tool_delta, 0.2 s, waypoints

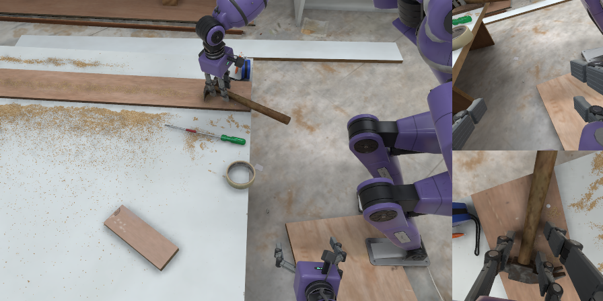R -6 832 876, 15 99 6, -53 13 -83, 42. L 215 880 321, 2 56 83, 100 3 -5, 128. Camera 1194, 0 81 59, 100 -1 0

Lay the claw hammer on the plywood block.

R502497480499499501504 L500500500500500500500
